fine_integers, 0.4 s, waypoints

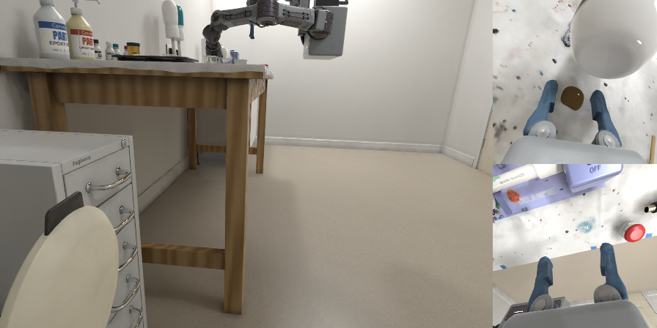R 380 -279 1012, 0 0 -100, 0 -100 0, 72. L 521 130 833, 6 -77 -63, -97 -18 13, 50. Base. Camera 224 1637 765, 8 -96 -28, -100 -9 3
37978,-27852,101221,31410,7,-4,7200,52051,12988,83336,18721,-14605,7591,5000,0,0,0

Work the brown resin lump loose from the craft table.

37967,-27831,101207,31419,7,-5,7200,51633,12787,81539,18731,-14439,7708,5000,-4,18,0
